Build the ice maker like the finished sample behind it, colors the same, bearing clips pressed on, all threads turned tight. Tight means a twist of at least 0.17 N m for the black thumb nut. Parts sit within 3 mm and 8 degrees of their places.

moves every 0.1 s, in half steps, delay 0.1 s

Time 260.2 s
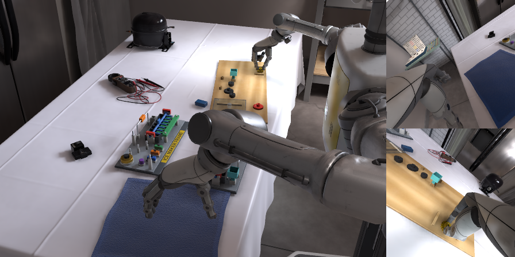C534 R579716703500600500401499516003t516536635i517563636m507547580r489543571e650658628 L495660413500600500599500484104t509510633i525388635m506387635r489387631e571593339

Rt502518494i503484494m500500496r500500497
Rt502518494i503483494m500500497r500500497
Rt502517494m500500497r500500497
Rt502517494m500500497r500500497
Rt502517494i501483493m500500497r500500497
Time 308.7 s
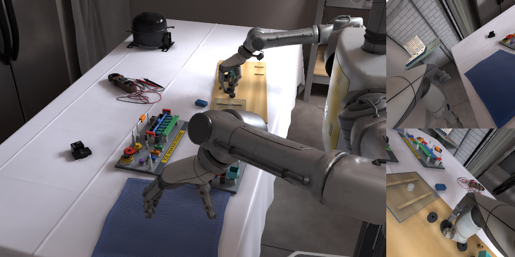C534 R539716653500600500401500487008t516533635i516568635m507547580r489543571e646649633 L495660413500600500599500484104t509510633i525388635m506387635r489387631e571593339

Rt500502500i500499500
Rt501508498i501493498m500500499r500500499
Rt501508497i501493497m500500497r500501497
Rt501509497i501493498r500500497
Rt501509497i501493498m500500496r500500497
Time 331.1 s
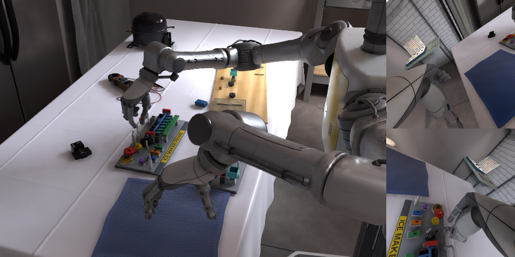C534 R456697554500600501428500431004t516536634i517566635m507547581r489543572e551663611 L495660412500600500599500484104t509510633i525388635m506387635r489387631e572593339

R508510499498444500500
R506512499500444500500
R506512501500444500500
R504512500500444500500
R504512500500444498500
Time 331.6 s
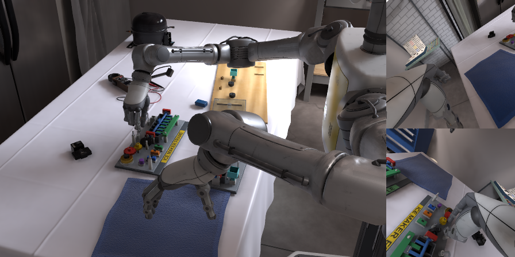C534 R458700554499600500471500404005t516535634i517566635m507547581r489543572e545659608 L495660412500600500599500484104t509510633i525388635m506387635r489387631e572593339

R504512500500444500500
R504512500500446500500
R502512500500454500500
R500506500502472500500
R502502500
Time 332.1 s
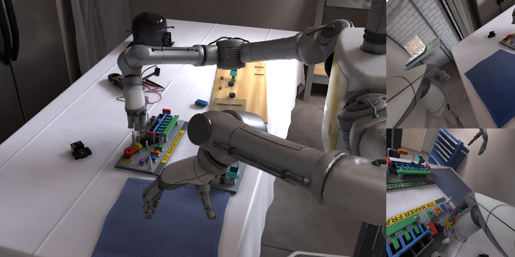C534 R458704554500600499516499401005t516535634i517566635m507547581r489543572e536656599 L495660412500600500599500484104t509510633i525388635m506387635r489387631e572593339

hold
hold
hold
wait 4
R504500502
R504506502
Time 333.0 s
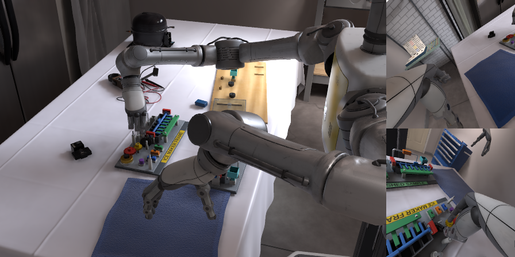C534 R458704554500600500518500402005t516535634i517566635m507547581r489543572e534655597 L495660412500600500599500484104t509510633i525388635m506387635r489387631e572593339

R504510504
R504510502
R502510502
R502510500
R502510500
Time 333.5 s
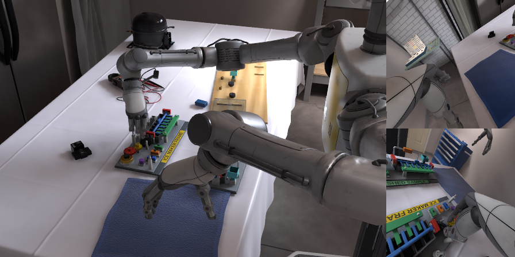C534 R458707554500600500518500402005t516535634i517566635m507547581r489543572e535656597 L495660412500600500599500484104t509510633i525388635m506387635r489387631e572593339

R502510500
R502510502
R504510502
R504510502
R502510500
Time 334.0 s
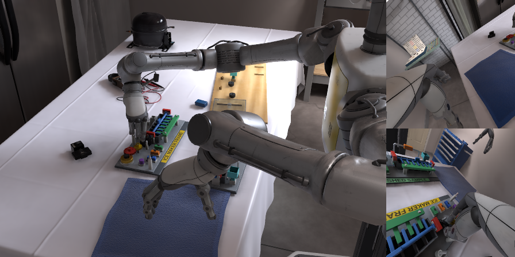C534 R458710554500600500518500402005t516535634i517566635m507547581r489543572e535658596 L495660412500600500599500484104t509510633i525388635m506387635r489387631e572593339

R502508500
R502506502
R504504502
hold
hold
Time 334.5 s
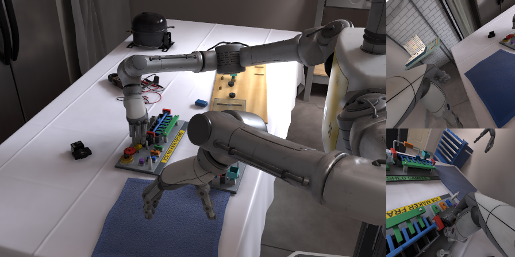C534 R458712554500600500518500402005t516535634i517566635m507547581r489543572e535659596 L495660412500600500599500484104t509510633i525388635m506387635r489387631e572593339

Ri500502500
Rt501503500i500498500
Rt501504500
hold
Rt500504500i500497500
Ri500497500
Rt500503500
Rt500503500i500496500
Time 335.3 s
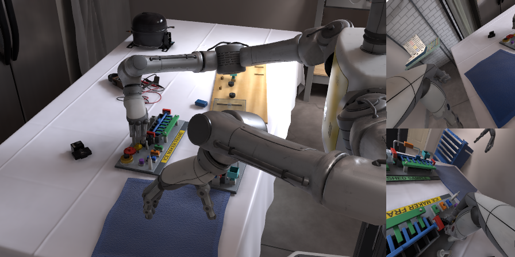C534 R458712554500600500518500402000t517540634i517563635m507547581r489543572e535659596 L495660412500600500599500484104t509510633i525388635m506387635r489387631e572593339

Rt500499500i500501500
Rt500506498i501494498m500500498r500500498
Rt501512495i502488495m500500496r500500497
Rt502517494i503485494r500500497
Rt501516494m500500496r500500497
Rt501515495m500500497r500500497
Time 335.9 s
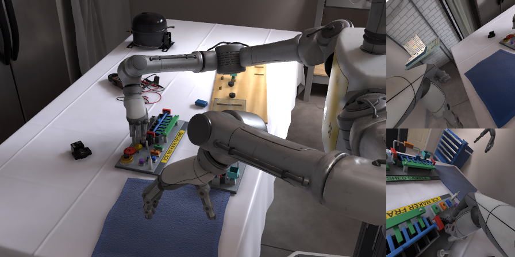C534 R458712554500600500518500402000t517542634i518561635m507547578r489543569e535659596 L495660412500600500599500484104t509510633i525388635m506387635r489387631e572593339

Rt501514495m500500497r500500497
Rt501514495m500500497r500500497
Rt501514495m500500497r500501497
Rt501514495m500500497r500501497
Rt501514495m500500497r500501497
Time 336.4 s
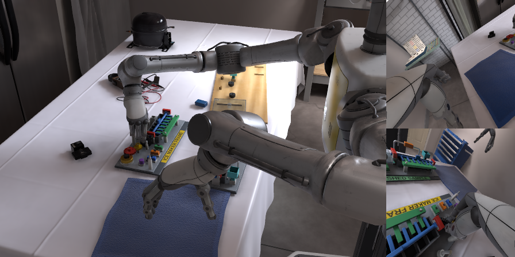C534 R458712554500600500518500402000t517543634i518561635m507547573r489543565e535659596 L495660412500600500599500484104t509510633i525388635m506387635r489387631e572593339

Rt501515495m500500497
R502496500t501515495m500501497r500501498
R502492500t502514494
R500486500t502514494r500502499
R500482498
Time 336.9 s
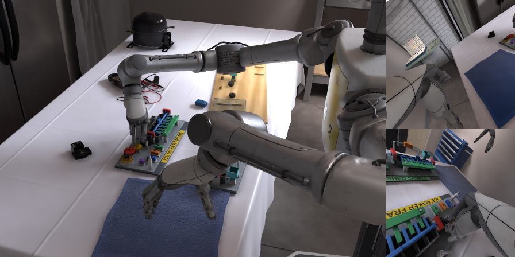C534 R458711554500600500518500402000t517543634i518561635m507548568r489545561e535659596 L495660412500600500599500484104t509510633i525388635m506387635r489387631e572593339

R502480498
R502478498
R502472500
R502468500e492482501
R502464500e492478503
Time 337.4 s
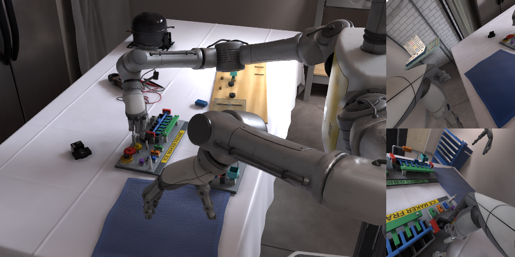C534 R458706553500600500517500402000t517543633i518561635m507548568r489546560e535657597 L495660412500600500599500484104t509510633i525388635m506387635r489387631e572593339

R502460500
R506454517506504501500
R510450539514510502500
R513458564518514502500
R516476586522516502500
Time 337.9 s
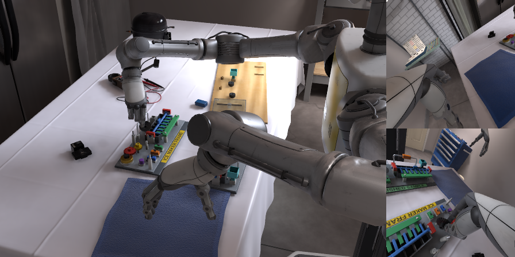C534 R458696557499600505514505401000t517543633i518561635m507548568r489546560e535651601 L495660412500600500599500484104t509510633i525388635m506387635r489387631e572593339

R517492599524518501500
R519498601524518501500
R517498601524516501500
R517500601526516499500e523476529
R517502599526518499500
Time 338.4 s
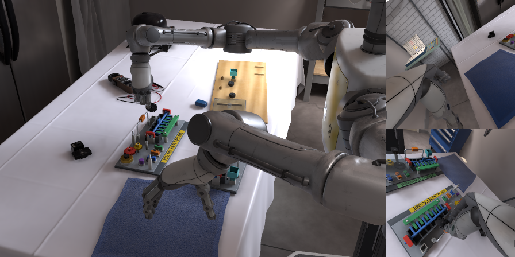C534 R462693582500597525499525403000t517543633i518561635m507548568r489546560e543646612 L495660412500600500599500484104t509510633i525388635m506387635r489387631e572593339

R517502599526518499500
R517508599525516497500
R517514601525516497500
R515524596527518495500
R516536592527518495500
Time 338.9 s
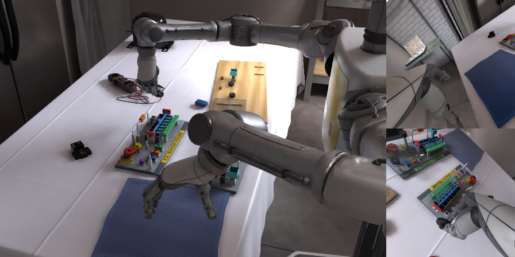C534 R467695609508589545486546412000t517543633i518561635m507548568r489546560e549642618 L495660412500600500599500484104t509510633i525388635m506387635r489387631e572593339

R513550578525516495500
R509566563523516495500
R506570539521512496500
R502566516514508498500
R502554502508504499500
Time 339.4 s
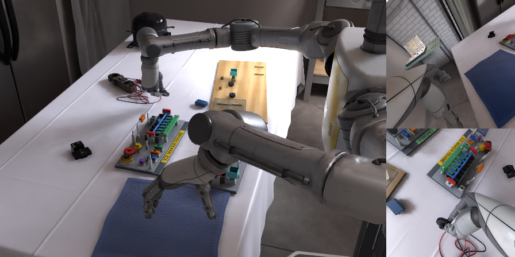C534 R470708628520577561477564427000t517543633i518561635m507548568r489546560e548646616 L495660412500600500599500484104t509510633i525388635m506387635r489387631e572593339

R502538498504502500500
R502520498
R502508498
hold
hold
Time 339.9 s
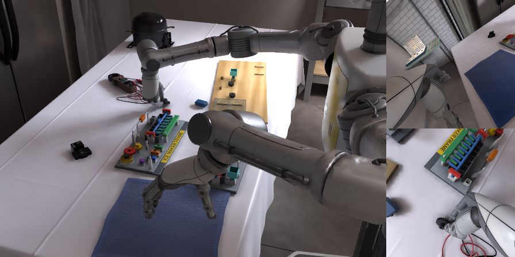C534 R470717629522574563476567430000t517543633i518561635m507548568r489546560e548651614 L495660412500600500599500484104t509510633i525388635m506387635r489387631e572593339

Rt503513495
Rt502506498i501493498
R502498500t500499500i500501500
hold
hold
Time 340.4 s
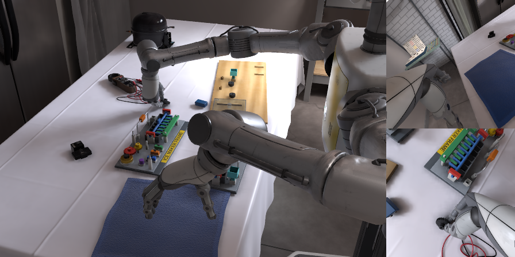C534 R470717629522574563476567430000t517542633i518561635m507548568r489546560e548651614 L495660412500600500599500484104t509510633i525388635m506387635r489387631e572593339

Rt500499500i500501500
Rt500499500i500501500
Rt499496500i499504500
Rt499496500
Rt499495500m500500502r500499502
